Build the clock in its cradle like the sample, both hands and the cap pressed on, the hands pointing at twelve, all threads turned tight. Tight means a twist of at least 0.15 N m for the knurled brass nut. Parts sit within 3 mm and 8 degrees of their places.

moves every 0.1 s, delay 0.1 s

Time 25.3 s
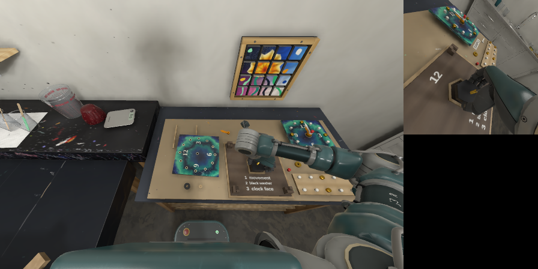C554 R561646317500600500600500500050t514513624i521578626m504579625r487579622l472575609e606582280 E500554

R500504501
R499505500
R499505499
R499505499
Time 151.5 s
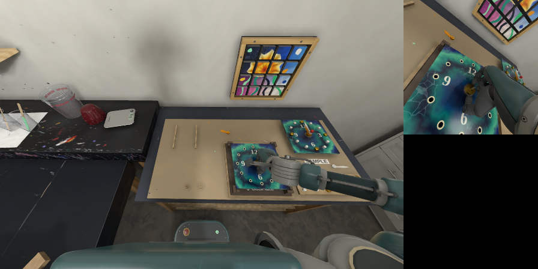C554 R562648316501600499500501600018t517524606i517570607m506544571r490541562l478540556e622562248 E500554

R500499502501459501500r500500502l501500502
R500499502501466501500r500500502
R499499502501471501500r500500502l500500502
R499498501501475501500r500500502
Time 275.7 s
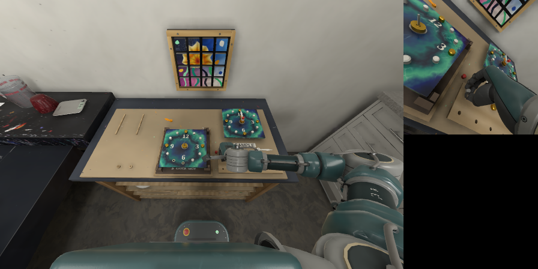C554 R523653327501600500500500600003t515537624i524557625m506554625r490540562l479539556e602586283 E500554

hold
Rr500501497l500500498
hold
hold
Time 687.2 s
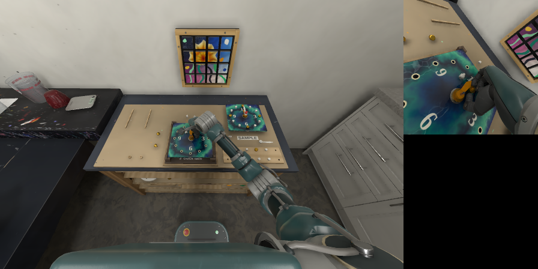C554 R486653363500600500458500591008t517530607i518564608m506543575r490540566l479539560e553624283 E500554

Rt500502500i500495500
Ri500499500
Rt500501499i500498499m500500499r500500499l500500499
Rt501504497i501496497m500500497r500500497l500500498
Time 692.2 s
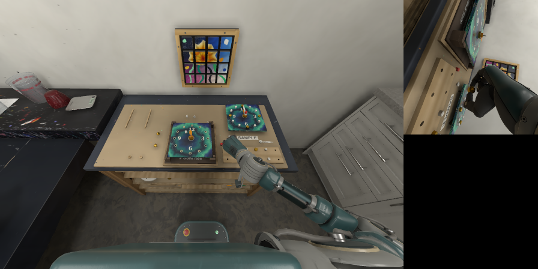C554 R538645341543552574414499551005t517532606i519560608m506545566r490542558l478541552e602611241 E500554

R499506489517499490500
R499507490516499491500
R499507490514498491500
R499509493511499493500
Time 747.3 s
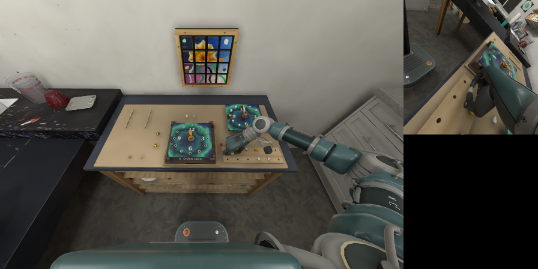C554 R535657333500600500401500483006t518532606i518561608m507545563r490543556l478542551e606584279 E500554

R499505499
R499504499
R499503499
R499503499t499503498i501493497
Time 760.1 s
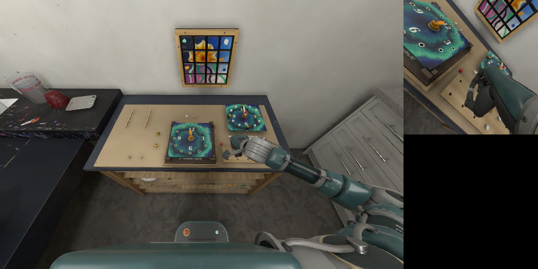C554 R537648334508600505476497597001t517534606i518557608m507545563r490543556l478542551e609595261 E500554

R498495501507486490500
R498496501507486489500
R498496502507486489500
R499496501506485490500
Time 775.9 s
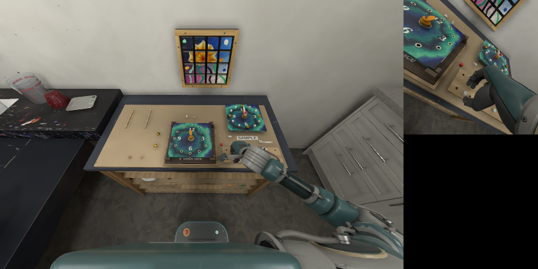C554 R537651327500600500500500600028t515525625i523569626m506568625r490540566l479539560e603608251 E500554

R500510498t500506499i500497499m500497499r500500499l500500499
R500511498t500503500i500497500m500498500r499500500
R499508499t500503500i500498500m500499500r499500500
R499504500t501507498i500497499m500497499r500500499l501500499
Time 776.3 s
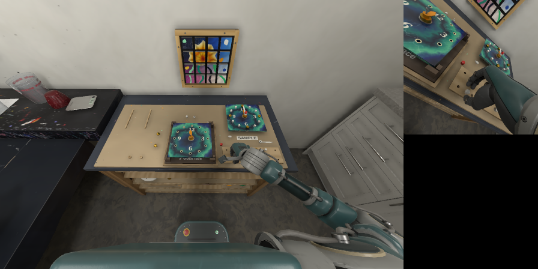C554 R537655327500600500500500600022t515529624i523566625m506566625r490540566l478539559e603609249 E500554

R499501499500500499500t500501500i500499500m500499500r501500500l501500500
Rt500504499i500497500m500497500r500500499l500500499
Rt499498500i500501500m500501500r500500501l500500501
Rt500497500i501500500m501500500
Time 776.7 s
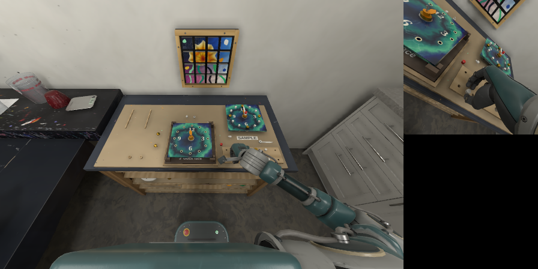C554 R537655326500600500500500600015t515533624i523563625m506564625r490540565l479539559e603609250 E500554

Rt500496501
R499500500t500498501m500500501
hold
Rt500502500i499498500m500498500
R499499499t500505500i499495500m500494500
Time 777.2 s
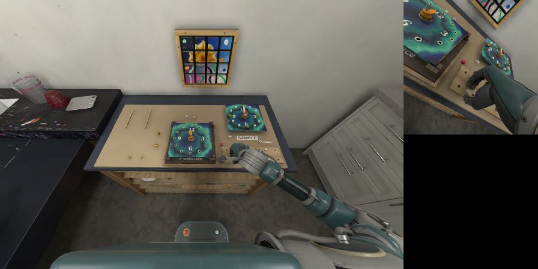C554 R537655327500600500500500600019t515530624i524564625m506564626r490540566l479539560e602609250 E500554

Rt500505500
Rt500505500i500495500m500494500
Rt500504500i500495500m500494500
Rt500504500i500495500m500494500
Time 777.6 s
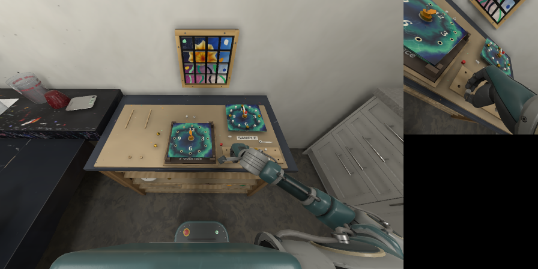C554 R537655327500600500500500600008t515535625i523558625m507558626r490540566l479539560e602609250 E500554

Rt500499500i500495500m500500499
Rt500505498i500499499m500497498
Rt501513496i499497498m499494497r500500498l500501498
Rt501515495i499496498m499493497r500500497l501500497
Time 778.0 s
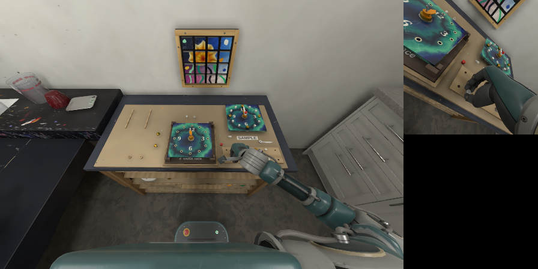C554 R537655327500600500500500600005t515535624i524556625m507556626r490540566l479539559e602609250 E500554

Rt501513496m499493497r500500497l501500497
Ri499494498m500493497r500500497l501501497
Ri498493497r500500497l501500498
R499497499t500510497r500500497l500500498
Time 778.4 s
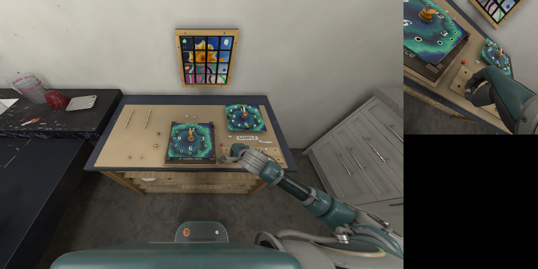C554 R537655327500600500500500600003t516537624i524556626m506555625r490540562l479540556e602609250 E500554

R499494499t500511496r500500497l500500498
R499490499
R498489501m500495498r500501497l500501498
R495492509
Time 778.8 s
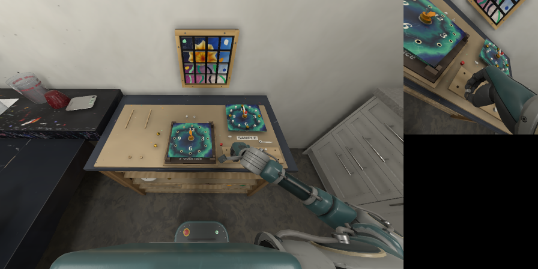C554 R537652327500600500500500600003t516537624i524556625m506554625r490540558l479540553e603608251 E500554

R490497518
R487502526r499501499l500501499
R485504529
R487504525
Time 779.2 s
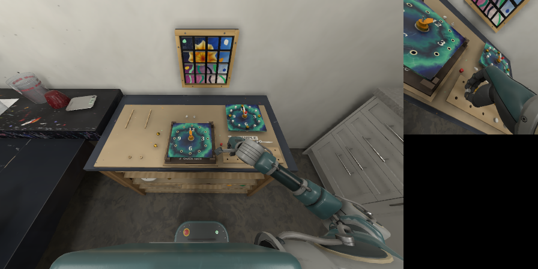C554 R532652336500600500500500600003t516537624i524557625m506553625r490542557l478541551e596613258 E500554

R491503518i498491497m500497499r500502499
R495502508
R498500502t500512496i498490496
hold
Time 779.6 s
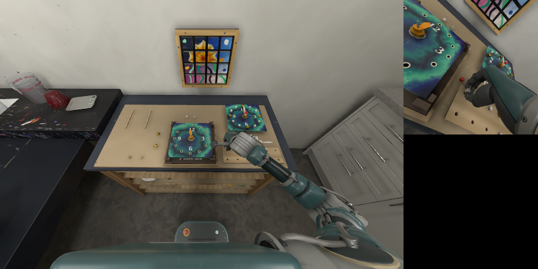C554 R530653341500600500500500600003t516538624i524557626m506553625r490543556l478542551e593615262 E500554

Ri497490496m499496498
Rt501512496
Rt501513496
Ri497489496
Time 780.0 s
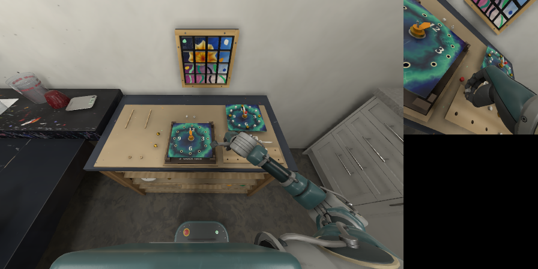C554 R530653341500600500500500600001t515538624i524557625m505552624r490543556l478542551e593615262 E500554

Rm501498499
R499500499
R500501499
R500503499i497486495m500499499
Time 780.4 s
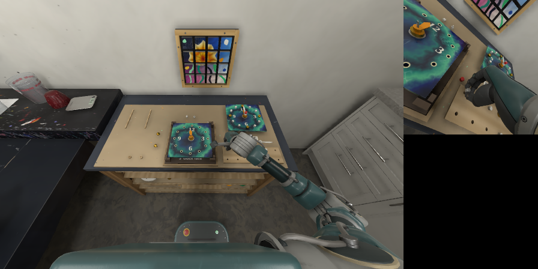C554 R530653341500600500500500600001t515538624i524558626m506551624r490543556l478542551e593615262 E500554

R500504499t502513495
R500505499t502514495
R499504499i498488495m500500501e503499500
R499504499i498487495
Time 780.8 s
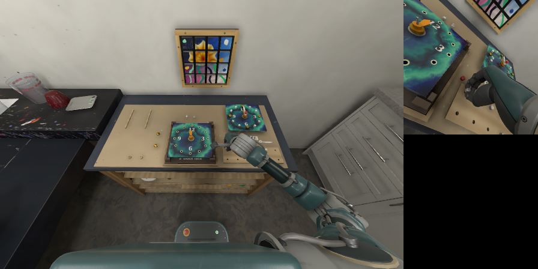C554 R530655341500600500500500600001t515539624i524558626m506551624r490543556l478542551e593615261 E500554

R499503499
R499503499i496485494m500499499
hold
hold
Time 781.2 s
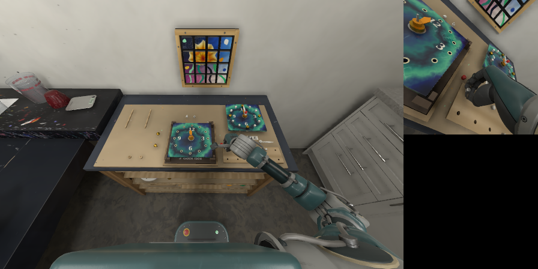C554 R530656341500600500500500600000t515539624i524558626m506551624r490543556l478542551e593615261 E500554

Ri497487495m501500500
hold
hold
R499500500t501507498i498493498
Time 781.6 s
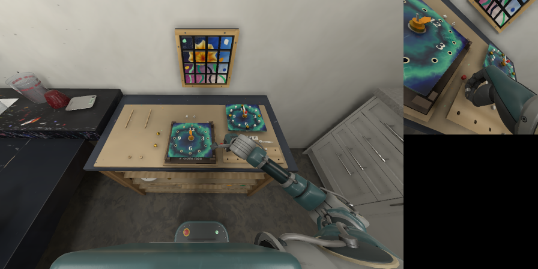C554 R530656341500600500500500600000t515539624i524558626m506551624r490543556l478542551e593615261 E500554

R499501500t499500500i499500500m499500500
Rt500499500i500501500m500501500
Rt499499500i500502500m500503500
Rt500499500i500502500m500504501
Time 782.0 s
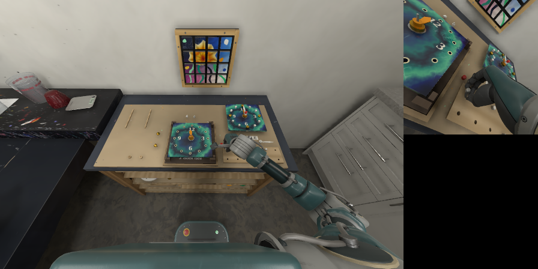C554 R530657341500600500500500600003t515537624i524559626m506551624r490543556l478542551e593615261 E500554

R499501499t500499499i500504500m500504500
Rt500492500i500509500m500513501r500498504l500499501
R499500499t500489500i500511500r500499503l501498505
R499497499t500488500i499510500r500498507l500499504
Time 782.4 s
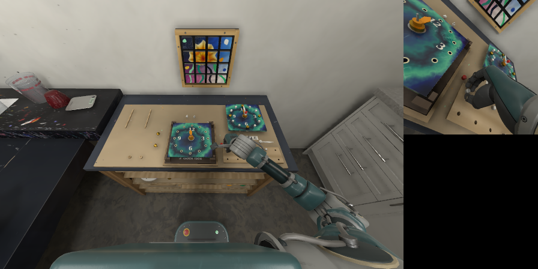C554 R530657341500600500500500600015t515532624i524564625m506561625r490542558l478541552e593615261 E500554

R499493499t500491500r500500504l500499502
R499488499t500498500i500498500r500500503l500500502
R499486499t500503500r500500502
R499484499i500496500r500500502
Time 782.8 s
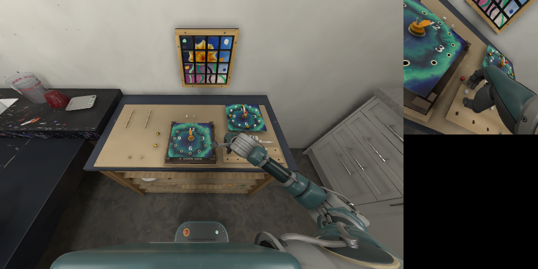C554 R530653341500600500500500600028t515524624i524569626m506566625r490541563l478540557e593614262 E500554

R499482499i500498500r500500502l501500502
R499480499
R499482499r500499501l500500502
R499488499r500499501
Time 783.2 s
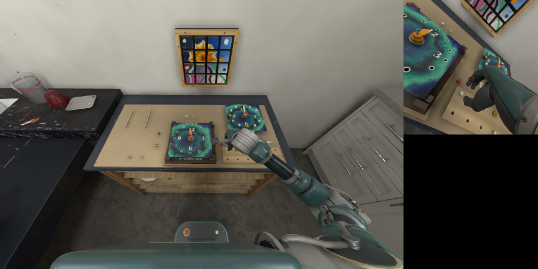C554 R530646341500600500500500600025t515526624i524567626m506566625r490541565l479540559e594613264 E500554

Rl500499501
R499499499
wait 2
Rt500497501i500506501m500497498
Rt500485503i498519503m499485486
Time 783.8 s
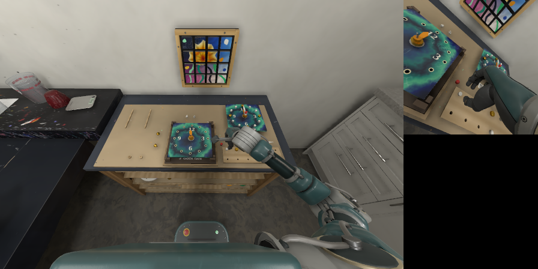C554 R530644341500600500500500600025t515526624i524567626m506566625r490540566l478539560e594612264 E500554

Rt500472501i497530500m499477468
Rt500469498i494530497m500484462
Rt500477497i494519496m501494468
Ri495509497
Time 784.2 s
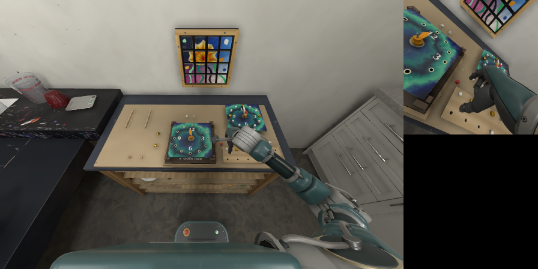C554 R530644341500600500500500600062t515495625i519601625m505543587r490540566l478539560e594612264 E500554

Rm501500492
hold
B501501500
B505508500
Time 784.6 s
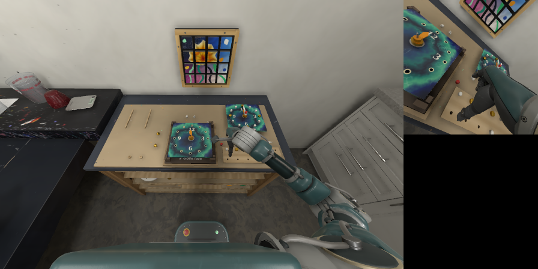C554 R530645341500600500500500600069t515489623i515603625m506544575r490540566l478539560e594612264 E500554

B513520499
Ri500503499 B522534499
B528543498
B529546499
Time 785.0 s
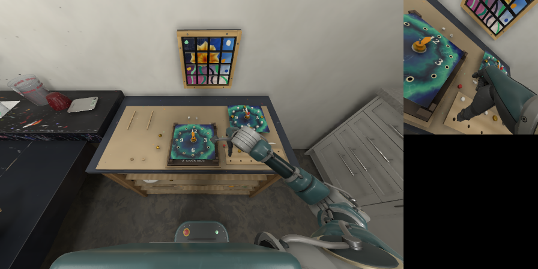C554 R529644342500600500500500600070t515488623i515604624m506543574r490540566l478539560e590613267 E500554

B525540499
B518528499
B508512499
hold
